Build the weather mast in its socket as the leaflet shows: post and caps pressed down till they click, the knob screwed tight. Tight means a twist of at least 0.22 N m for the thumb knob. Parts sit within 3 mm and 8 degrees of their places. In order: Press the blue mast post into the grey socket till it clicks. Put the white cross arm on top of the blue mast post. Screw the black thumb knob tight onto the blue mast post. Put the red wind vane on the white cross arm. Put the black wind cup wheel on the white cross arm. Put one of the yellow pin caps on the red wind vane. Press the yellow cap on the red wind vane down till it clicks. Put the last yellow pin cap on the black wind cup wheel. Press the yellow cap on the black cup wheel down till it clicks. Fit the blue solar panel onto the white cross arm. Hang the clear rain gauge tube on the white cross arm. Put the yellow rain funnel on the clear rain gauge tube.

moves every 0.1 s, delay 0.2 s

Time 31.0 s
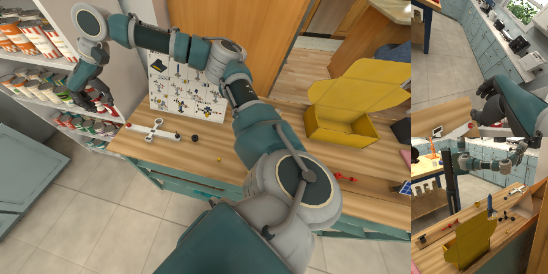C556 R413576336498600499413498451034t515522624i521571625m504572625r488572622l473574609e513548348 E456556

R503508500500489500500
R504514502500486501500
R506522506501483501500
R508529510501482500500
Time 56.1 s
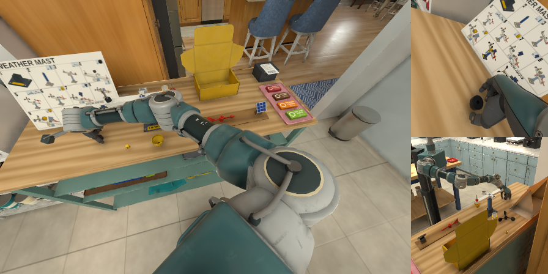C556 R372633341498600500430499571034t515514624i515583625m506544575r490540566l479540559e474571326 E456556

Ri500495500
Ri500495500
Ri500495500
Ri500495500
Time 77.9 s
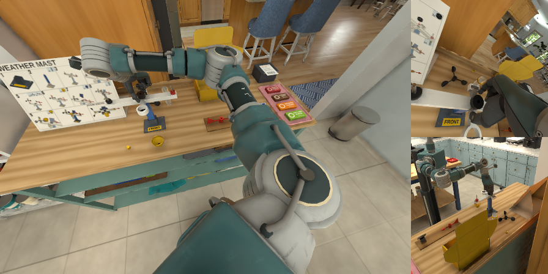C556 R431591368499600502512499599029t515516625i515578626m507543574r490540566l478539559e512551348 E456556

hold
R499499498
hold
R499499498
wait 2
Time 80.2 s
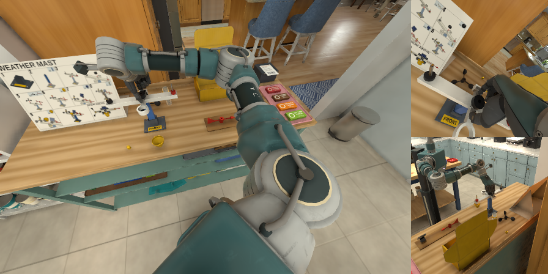C556 R430591368499600500463499593029t515516625i515578626m507543574r490540566l478539559e524552349 E456556

R499499498500454501500
R499499498500459501500e515502499
R499498498499463502500
R500498498499466502500
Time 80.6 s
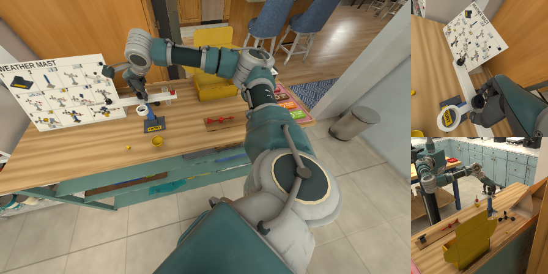C556 R430591368499600500413499549029t515516625i515578626m507543574r490540566l478539559e535553349 E456556

R500499498500467501500
R500499498500466501500
R499498498500465501500
R500498499500462500500e474503501
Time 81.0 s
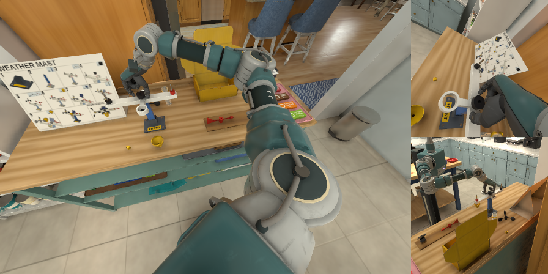C556 R430591368498600499400498501029t515516625i515578626m507543574r490540566l478539559e533556349 E456556

R500498499500458500500
R499497499500454501500
R499498498500451501500
R499498498500452501500e442487490
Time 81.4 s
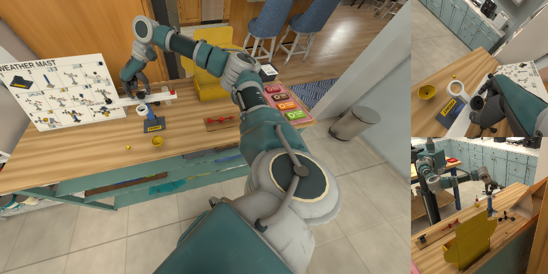C556 R430591368500600498417498444029t515516625i515578626m507543574r490540566l478539559e520557349 E456556

R500498498501458500500t500503500i500496500
R501497498501476500500t500505500i500494500
R502499498i500494500
Rt500505500i500494500
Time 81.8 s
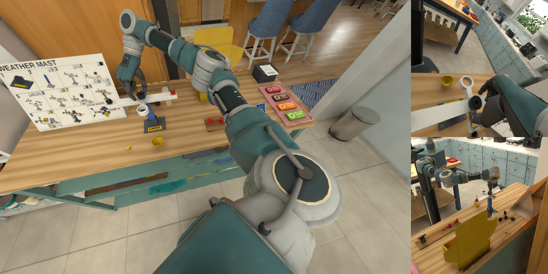C556 R430591368500600497460497408025t515518625i515574626m507543574r490540566l478539559e501552345 E456556

Rt500505500i500494500
Rt500505500i500493500
Rt500505500i500496500
Rt500507498i501493498
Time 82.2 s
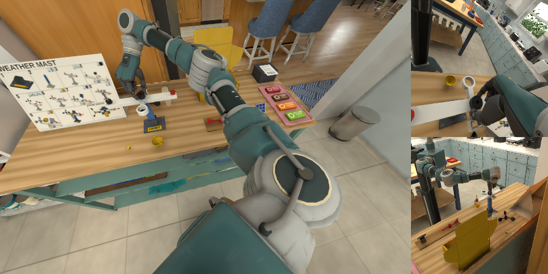C556 R430591368500600498460498408017t515523625i515568626m507543574r490540566l478539559e500552345 E456556

Rt502519495i503482494m500500498r500500498l501500498
Rt503529490i505472489m500500497r500500497
Rt503531488i505470487m500500497l501500497
R500499498500503500500t503531488i503470487m500500497r500500497
R501499497500514500500m500500497r500500497l501500497
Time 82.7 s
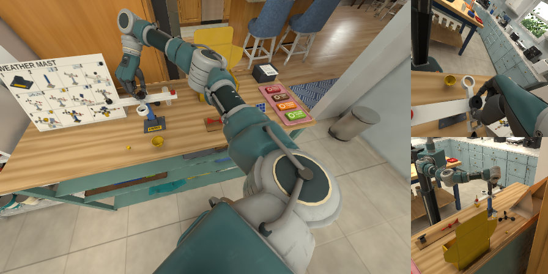C556 R430591368501600498460498408014t514526624i520566626m507543571r490540564l479539557e501552344 E456556

R500500498501526500500t503531489m500500497r500500497
R500500498500531500500m500500497r500500497l500500498
R500500497500533500500m500500497r500501497l500500498
R500501497500533499500e537504504
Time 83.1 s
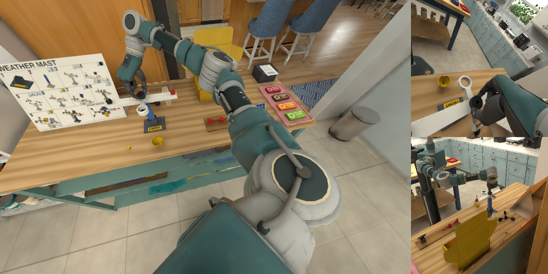C556 R430591368500600498434498425014t516525624i515566625m507544567r490540560l479539554e512556348 E456556

R500501497500533500500m500500497r500501498l500501498
R500502497500533500500
R500502497500533499500
R500502497500532499500m500501499r499501499l500501499
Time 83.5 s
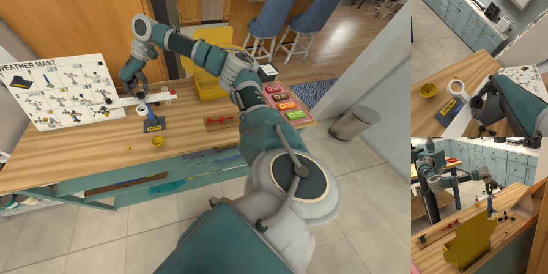C556 R430590368499600498406498465014t514525624i515566625m507544564r490541557l479540552e527556349 E456556

R500503497500531500500
R500503497500524500500e514496499
R500503497500515499500t506531489r500502499l500501500
R500503497500511499500
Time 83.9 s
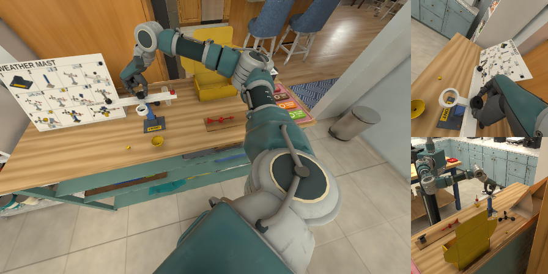C556 R430590368497600499400497507015t513525624i515566625m507544563r490542557l478541551e534555349 E456556

R500503497500510499500
R500503497500510499500
R500503497500511499500
R500503497500519498500
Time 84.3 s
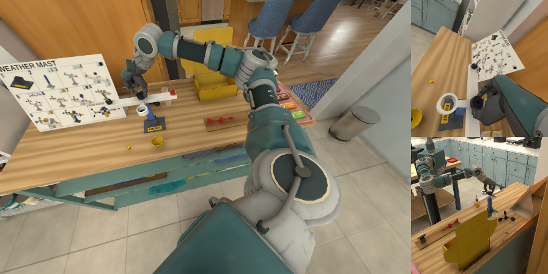C556 R430590368497600499403497523015t514525624i515566625m507544563r490543556l478542551e536554349 E456556

R501504497500527498500
R501504497501531499500
R501504497501533499500e490496501
R500504498500533498500e484494502
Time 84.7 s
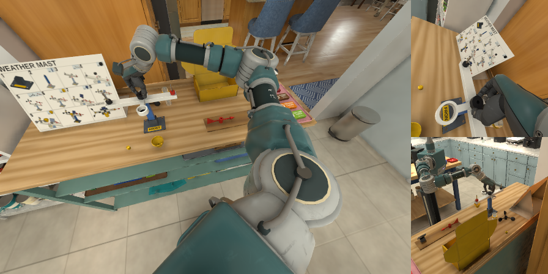C556 R430590368497600500416497555014t514526624i515566625m507544563r490543556l478542551e535553349 E456556

R500503498500533498500
R500503497500533498500
R500503497500534498500
R501503497501534498500
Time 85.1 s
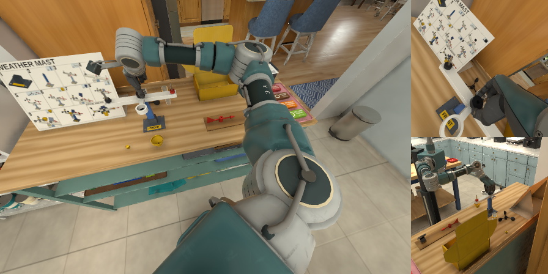C556 R430589368497600500451498587014t514526624i515566625m507544563r490543556l478542551e528549349 E456556

R501503497501533498500
R500502497500533498500
R500502498500531499500
R501502497500520499500
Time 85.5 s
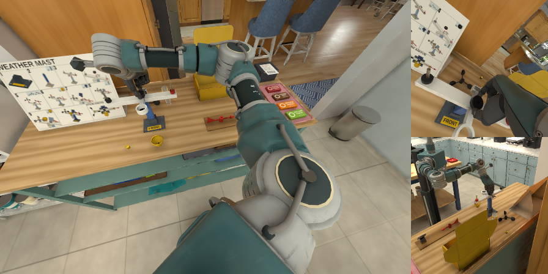C556 R430589368497600502497498600014t512526624i515566625m507544563r490543556l478542551e516549348 E456556

R501502497500508498500t510531489
hold
hold
R502502497500500499500t509523493i504477492
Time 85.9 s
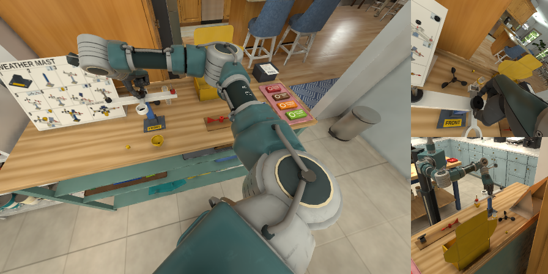C556 R430589368498600502514498599014t511526624i515566625m507544563r490543556l478542551e511549348 E456556

R503502497500498499500t502508498i501492498
Rt499500500i500501500
Rt499499500
Rt499498500i500501500
